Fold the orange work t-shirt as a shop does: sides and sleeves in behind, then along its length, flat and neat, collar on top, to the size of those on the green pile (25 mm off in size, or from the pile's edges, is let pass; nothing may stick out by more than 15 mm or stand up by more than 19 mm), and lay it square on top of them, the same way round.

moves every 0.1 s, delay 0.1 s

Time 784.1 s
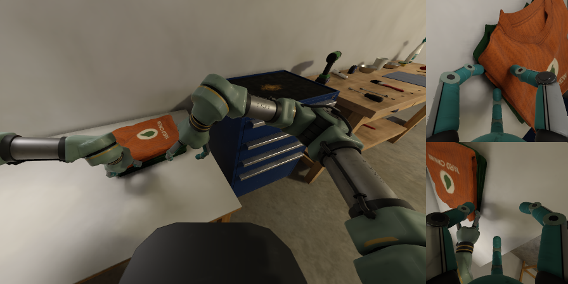C543 R475586335458588524523536409089t500447647i545526646m454526647e566555322 L410616344472584547457445572055t500535647i531482647m469482647e370540283 E500542

L498498503
hold
hold
hold
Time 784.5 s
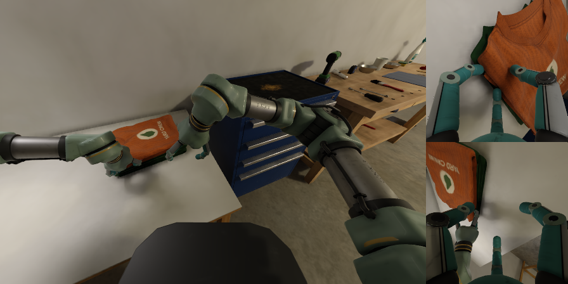C543 R475586335458588524523536409089t500447647i545526646m454526647e566555322 L409616345472584547457445572055t500535647i531482647m469482647e370540283 E500542

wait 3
L503498497
L505497495
L507497493
L507497492
L507497491
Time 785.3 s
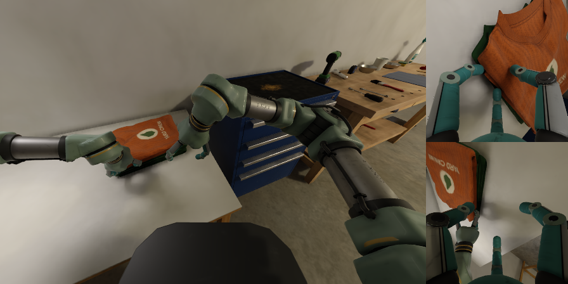C543 R475586335458588524523536409089t500447647i545526646m454526647e566555322 L410615344472584547457445572055t500535647i531482647m469482647e370540283 E500542

L507497492
L507497492
L507497492
L507497492
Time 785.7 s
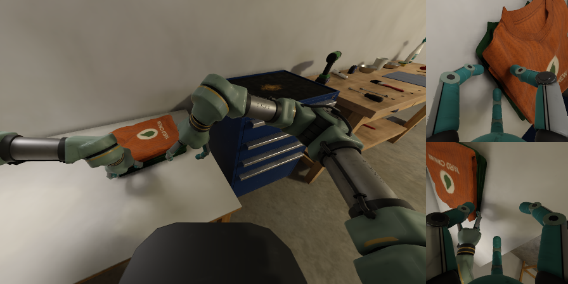C543 R475586335458588524523536409089t500447647i545526646m454526647e566555322 L412615341472584547457445572055t500535647i531482647m469482647e371540284 E500542

L507497492
L505497494
hold
hold
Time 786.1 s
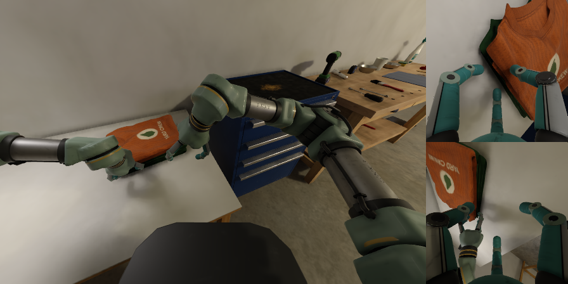C543 R475586335458588524523536409089t500447647i545526646m454526647e566555322 L414615339472584547457445572055t500535647i531482647m469482647e371540284 E500542

hold
R504498498t500499500i501500500 L500491497500500499500t500502500i502499500m499499500e498494496
R507498497500501499500m499501500 L499483494500501497500t500504500i503498500m497498500
R510498495499502499500 L497475491499502496500i503498500
R512498494t500499500i501501500 L495471489499502495500t500503500m497498500
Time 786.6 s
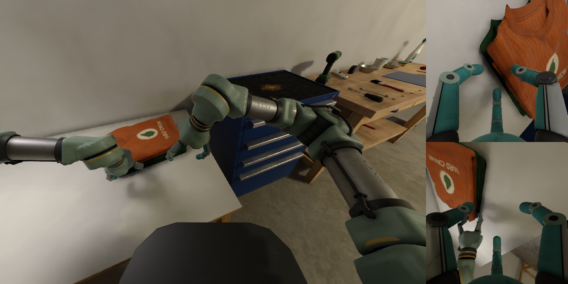C543 R475586334458588524523536409090t500447647i546526646m454526647e567555322 L414613338473584547456446572058t500537647i532482647m468482647e370538283 E500542

R513498494499502500500 L493469488499502495500t500503500i503498500m497498500
R514497495499503500500t500499500i501501500m499500500 L492469486499502494500t500503500i503498500m497498500
R515497494498503499500 L492470485499502494500t500503500i503498500m497498500
R515497494498503499500t500499500i501501500m499501500 L490472483499502494500t500503500i503498500m497498500
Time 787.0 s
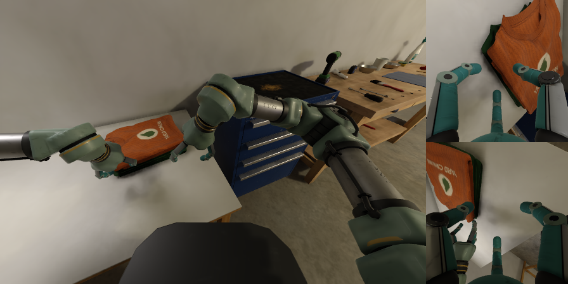C543 R479586333460588524521534408092t500446647i546527646m454527647e570555322 L412603335479586547455449574066t500541647i535480647m465480647e365536274 E500542

R516497494498503499500 L488473482499502495500t500503500i503498500
R516497493498503499500t500499500m499501500 L487475480499501496500t500504500i503498500m497499500
R516497493499503499500i501500500 L485476478498501497500i503498500m497498500
R517497493499503499500t500499500m499500500 L484477477498501497500t500503500i503499500m497498500
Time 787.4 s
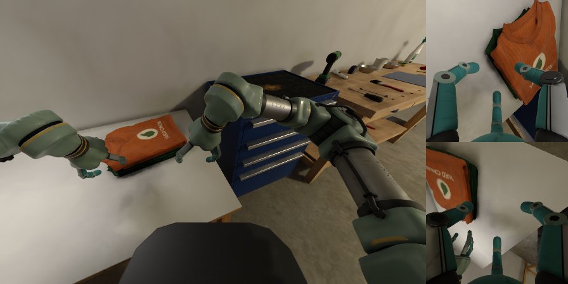C543 R484585331461589523518532407093t500445647i547528646m453528647e573554321 L408595330486588546454453575073t500544647i538478647m462478647e360538262 E500542

R517498493498503499500 L482477475498501497500t500503500i503499500m497498500
R517497493498503499500t500499500i501501500m499500500 L481478474498501497500t500504500i503498500m497498500
R517497493498503499500 L480479472i503498500m497498500
R516497494499503499500t500499500i501501500m499501500 L479481471498501498500t500503500i503498500m497498500
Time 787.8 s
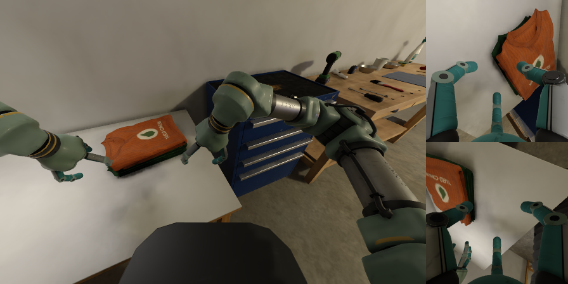C543 R489585329463590523515530406095t500444647i548528646m452528647e577553320 L402588322489589544453456577080t500548647i541476647m459476647e356543250 E500542

R516497494498503499500m499501500 L478483471498501498500t500503500i503498500m497498500
R516497494498503499500t500499500i501500500m499501500 L477485471498501497500t500504500i503498500m497498500
R515497494498503500500e510504497 L477487471498500497500i503498500m497499500e498520481
R514498494499503500500t500499500i501501500m499501500 L477488471498500498500t500504500i504498500m496498500e500530476
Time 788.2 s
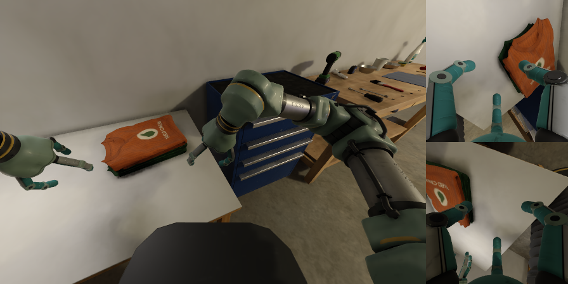C543 R494584328465591522512528405097t500443647i548528646m451528647e581552319 L395582313493590543453459578088t500552647i545474647m455474647e353551240 E500542

R514498494499503500500 L477490472498501498500
R513498494499502499500t500499500i501501500m499500500 L478493473499501498500t500504500i504498500m496498500
R512498495499502499500m499500500 L479495474498501498500
R510498496499502499500i501500500 L481496477
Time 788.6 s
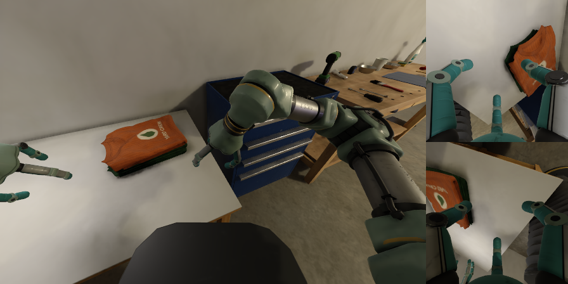C543 R499584326466591522509527404098t500443647i549529646m451529647e585553318 L387580304496591541452462579096t500556647i548472647m452472647e353562232 E500542

R508498497 L488497484499500499500
L494498491
L499498496
R501499499
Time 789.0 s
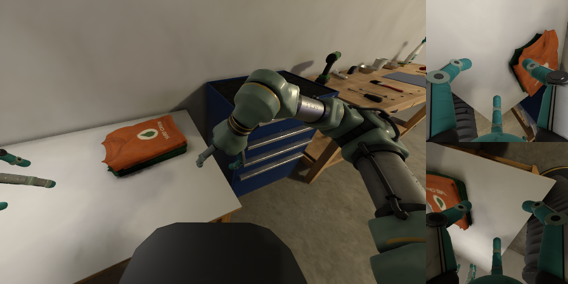C542 R501584325467592522508526404099t500442647i550529646m450529647e587553317 L382579298497592540452464580100t500558647i550471647m450471647e354567227 E500542

hold
hold
hold
hold
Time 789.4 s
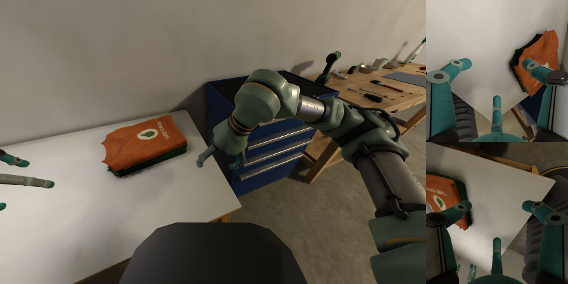C543 R501584325467592522508526404099t500442647i550529646m450529647e586553317 L382579298497592540452464580100t500558647i550471647m450471647e354567227 E500542

hold
hold
hold
hold
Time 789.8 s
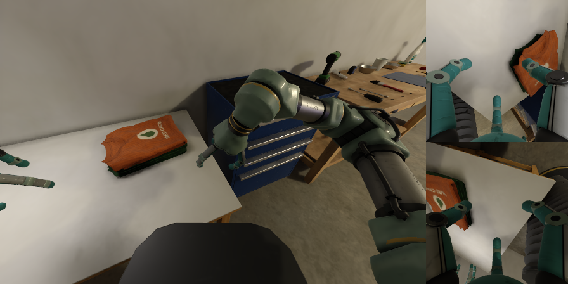C543 R501584325467592522508526404099t500442647i550529646m450529647e586553317 L382579298497592540452464580100t500558647i550471647m450471647e354567227 E500542

done
